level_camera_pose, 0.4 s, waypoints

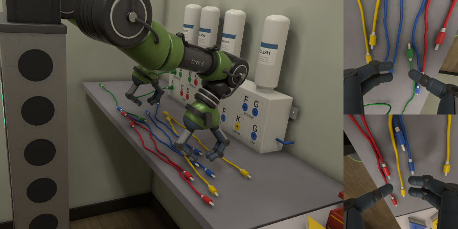R 111 383 750, 13 99 -10, 95 -9 31, 26, tips 0 -22 129, 12 21 131, -12 20 130. L -62 380 1147, 7 99 15, -89 13 -45, 26, tips 0 22 129, 12 -21 131, -12 -21 130. Base. Camera 436, 3 34 94, 100 -9 0
R528596437513599490595491531026t500500500i500500500m500500500 L484595537507599515411513455026t500500500i500500500m500500500 B500500500

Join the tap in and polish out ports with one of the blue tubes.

R527597477509599490592495539026 L496596581503599512400504493026
